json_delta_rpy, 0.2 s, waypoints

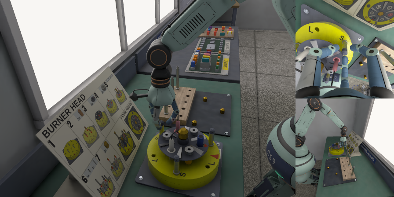R 460 -104 969, 0 1 -100, -45 -89 -1, 33, tips 0 -24 146, 21 12 147, -21 12 146. Base. Camera 542 529 1448, -5 -86 -51, -99 9 -5

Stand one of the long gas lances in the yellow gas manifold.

{"arm": {"position": {"x": -0.9, "y": -10.0, "z": 30.0}, "rotation": {"roll": -0.7, "pitch": 0.0, "yaw": -0.5}, "thumb": {"thumb_x": 0.0, "thumb_y": -0.4, "thumb_z": -0.1}, "index": {"index_x": 0.5, "index_y": 0.0, "index_z": -0.7}, "middle": {"middle_x": 0.1, "middle_y": 0.0, "middle_z": 0.9}}, "base": {"forward": 0.3, "left": -0.7, "turn_left": 0.0}}
